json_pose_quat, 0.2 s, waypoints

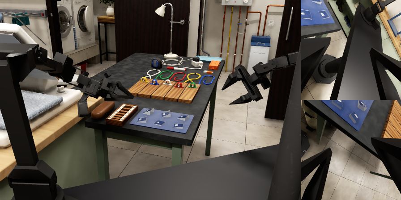R 327 -232 995, 49 51 -71, 80 6 60, 66. L 304 180 1046, -17 -87 -46, -89 -7 45, 66. Camera -524 381 1391, 87 -30 -38, -32 -95 0
{"right": {"position": [0.327, -0.232, 0.995], "rotation": [0.037, 0.571, 0.726, 0.382], "gripper": 0.066}, "left": {"position": [0.304, 0.180, 1.046], "rotation": [0.474, 0.699, -0.492, 0.213], "gripper": 0.066}}

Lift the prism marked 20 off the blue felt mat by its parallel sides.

{"right": {"position": [0.340, -0.214, 0.990], "rotation": [0.093, 0.457, 0.813, 0.350]}}
